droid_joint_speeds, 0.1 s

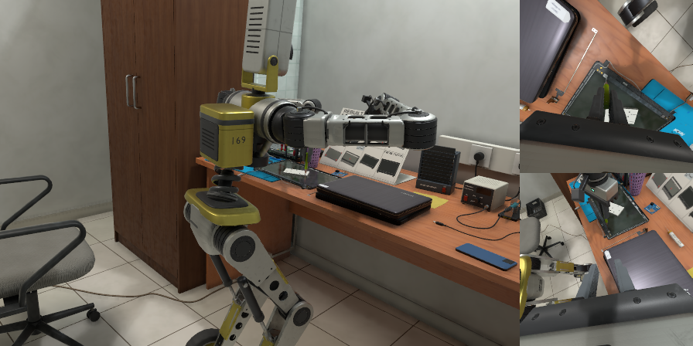R joints 98 54 -90 118 -60 54 -32, 379 -55 997, 0 71 -71, 100 0 0, 30. L joints 79 53 -80 116 -96 95 99, 393 206 870, -1 2 -100, -60 80 2, 10. Torso joints 341. Base. Camera -632 -1185 1320, 48 83 -29, 87 -49 4

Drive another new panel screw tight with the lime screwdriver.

[0.00, 0.00, 0.00, 0.01, 0.00, 0.00, 0.01, 0.73, -0.09, 0.01, 0.10, 0.02, -0.07, 0.04, 2.23, 1.00, 0.000, 0.000, 0.000, 0.00]
